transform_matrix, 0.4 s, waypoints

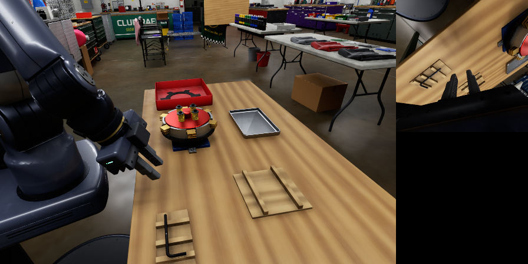R 277 -190 928, 50 -1 -87, 50 82 28, 24. Base. Camera 199 -563 1228, 38 77 -51, 89 -46 -4
matrix: -0.711 0.498 0.496 0.277 0.571 0.821 -0.006 -0.190 -0.410 0.278 -0.869 0.928; gripper: 0.024
base: 0.000 0.000 0.000

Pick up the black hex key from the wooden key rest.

matrix: -0.047 0.865 0.500 0.236 0.977 0.145 -0.159 -0.248 -0.210 0.481 -0.851 0.909
base: 0.001 0.000 0.000
